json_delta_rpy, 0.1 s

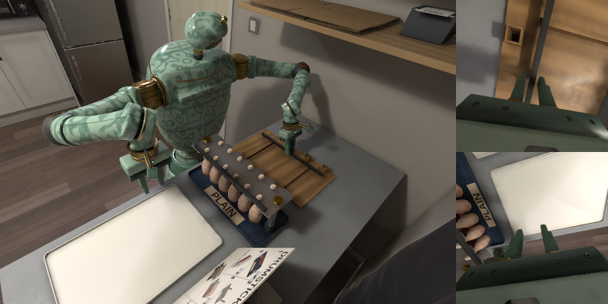R 447 -411 243, 0 0 -100, -2 -100 0, 36. L 496 231 40, 26 -1 -97, -2 -100 0, 25. Base. Camera 865 -545 754, -52 52 -68, 66 75 6

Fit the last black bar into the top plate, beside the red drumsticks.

{"left": {"grip": 0.00}}
